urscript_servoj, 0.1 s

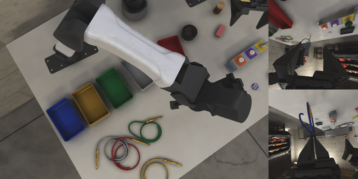R joints 35 27 79 29 60 -32, 455 57 135, 20 76 -62, -98 21 -6, 4. L joints 14 -30 120 54 79 -18, 291 223 171, 51 -33 -79, 57 82 3, 75. Camera 418 -210 720, -18 8 -98, 46 89 -1
servoj([0.6105, 0.4760, 1.3821, 0.5128, 1.0404, -0.5513]) # right
rq_move(241) # right
servoj([0.2385, -0.5211, 2.0958, 0.9394, 1.3702, -0.3191]) # left
rq_move(0) # left

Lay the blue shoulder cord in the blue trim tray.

servoj([0.6186, 0.4874, 1.2554, 0.5971, 1.0953, -0.4701]) # right
rq_move(255) # right
